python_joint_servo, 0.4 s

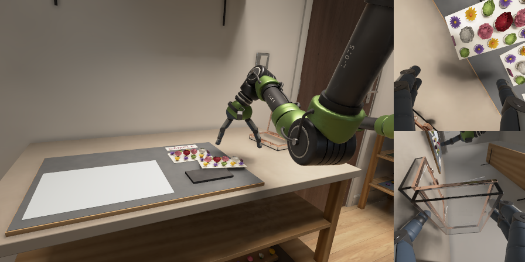R joints 19 21 61 57 -84 -91, 648 -175 79, 41 91 11, 2 -13 99, 104, tips 0 -61 146, 12 60 147, -12 60 147. L joints -12 13 102 -33 -98 -123, 548 176 71, -5 -5 -100, 56 82 -7, 126, tips 0 75 145, 12 -74 146, -12 -74 146. Torso joints 627. Base. Camera -140 607 337, 90 -35 -28, -35 -94 4
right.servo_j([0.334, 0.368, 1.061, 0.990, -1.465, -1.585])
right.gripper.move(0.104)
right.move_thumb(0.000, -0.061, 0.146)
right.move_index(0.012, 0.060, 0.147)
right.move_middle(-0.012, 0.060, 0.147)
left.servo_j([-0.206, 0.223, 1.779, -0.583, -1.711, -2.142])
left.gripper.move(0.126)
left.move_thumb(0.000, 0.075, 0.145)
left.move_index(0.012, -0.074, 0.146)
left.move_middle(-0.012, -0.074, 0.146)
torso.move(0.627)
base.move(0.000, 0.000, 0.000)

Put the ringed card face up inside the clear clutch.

right.servo_j([0.334, 0.367, 1.063, 0.990, -1.464, -1.586])
right.gripper.move(0.089)
right.move_thumb(0.000, -0.049, 0.147)
right.move_index(0.012, 0.050, 0.148)
right.move_middle(-0.012, 0.050, 0.148)
left.servo_j([-0.199, 0.203, 1.827, -0.555, -1.691, -2.229])
left.gripper.move(0.108)
left.move_thumb(0.000, 0.062, 0.146)
left.move_index(0.012, -0.061, 0.147)
left.move_middle(-0.012, -0.061, 0.147)
